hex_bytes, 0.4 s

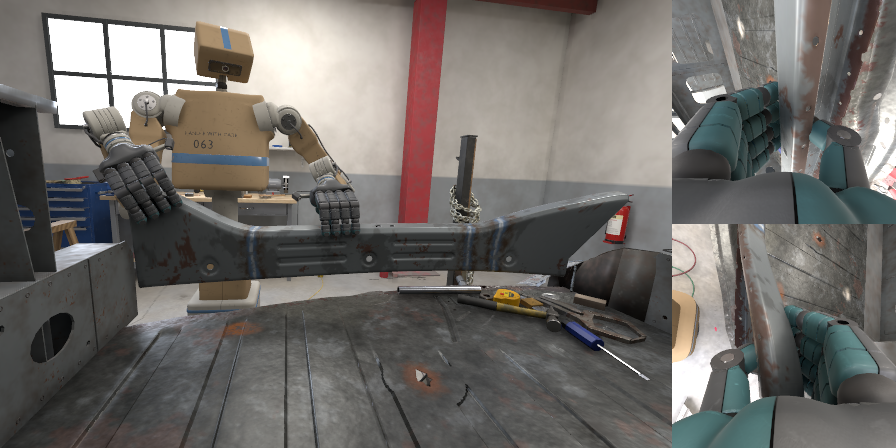R -421 111 749, 61 74 -28, 20 -49 -85, 1, tips 0 -18 179, 43 9 184, 14 9 184, -14 9 184, -43 9 184. L 17 173 862, 23 62 -75, -11 78 61, 7, tips 0 23 179, 43 -10 182, 14 -10 182, -14 -10 182, -43 -10 182. Camera 1217, 1 18 98, 100 -4 0

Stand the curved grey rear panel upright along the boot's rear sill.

7A37938DF8A389D6B6FFF800800800800800800800800800800800800800800800800A9469581A6D56E8FFF800800800800800800800800800800800800800800800
